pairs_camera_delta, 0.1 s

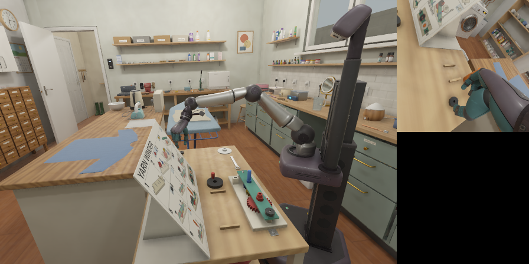R -94 70 1036, 5 94 33, -65 28 -70, 25, tips 15 19 124, 15 74 126, 6 44 74, -10 40 66, -21 39 59. Base. Camera 469, -4 -94 -33

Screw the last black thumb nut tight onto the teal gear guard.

position x=-4 y=+12 z=+12 rotation rx=+0.3 ry=-0.6 rz=+0.2 grip=-1 thumb thumb_x=+0 thumb_y=+0 thumb_z=+0 index index_x=+0 index_y=-1 index_z=+0 middle middle_x=+0 middle_y=+0 middle_z=+0 ring ring_x=+0 ring_y=+0 ring_z=+0 little little_x=+0 little_y=+1 little_z=-1 | base forward=+0 left=+0 turn_left=+0.0
